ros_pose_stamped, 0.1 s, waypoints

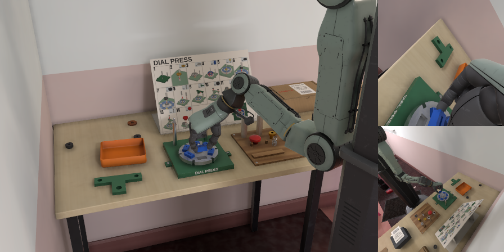R 500 109 869, 28 -9 -95, 30 95 0, 16, tips 21 32 149, 20 80 150, 8 54 75, -13 52 67. Base. Camera -510 768 1588, 76 -46 -47, -52 -85 -1
pose: {position: {x: 0.4996, y: 0.1090, z: 0.8690}, orientation: {x: 0.151, y: 0.977, z: -0.022, w: 0.149}}
gripper: {position: 0.0158}
thumb: {thumb_x: 0.0207, thumb_y: 0.0319, thumb_z: 0.1487}
index: {index_x: 0.0201, index_y: 0.0798, index_z: 0.1505}
middle: {middle_x: 0.0084, middle_y: 0.0537, middle_z: 0.0752}
ring: {ring_x: -0.0133, ring_y: 0.0518, ring_z: 0.0670}
base: {forward: 0.0000, left: 0.0000, turn_left: 0.000}

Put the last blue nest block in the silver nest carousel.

pose: {position: {x: 0.4984, y: 0.1101, z: 0.8659}, orientation: {x: 0.150, y: 0.974, z: -0.026, w: 0.169}}
gripper: {position: 0.0000}
thumb: {thumb_x: 0.0217, thumb_y: 0.0410, thumb_z: 0.1467}
index: {index_x: 0.0217, index_y: 0.0697, index_z: 0.1485}
middle: {middle_x: 0.0084, middle_y: 0.0536, middle_z: 0.0755}
ring: {ring_x: -0.0132, ring_y: 0.0511, ring_z: 0.0674}
base: {forward: -0.0002, left: 0.0000, turn_left: 0.000}
